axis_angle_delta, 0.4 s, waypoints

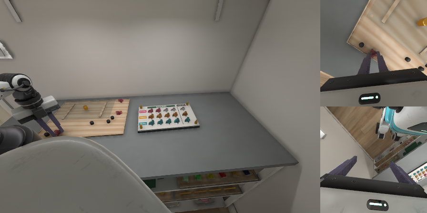R 292 -231 383, 0 0 -100, 0 100 0, 128. L 68 668 34, 0 0 -100, 100 4 0, 23. Base. Head 43 39. Camera 133 58 485, 57 53 -63, 68 -73 0

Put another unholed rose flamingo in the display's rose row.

right position: 0.0 0.1 0.0
left position: 1.5 -0.9 3.1; gripper: 0.0
base: 0.0 0.0 0.0
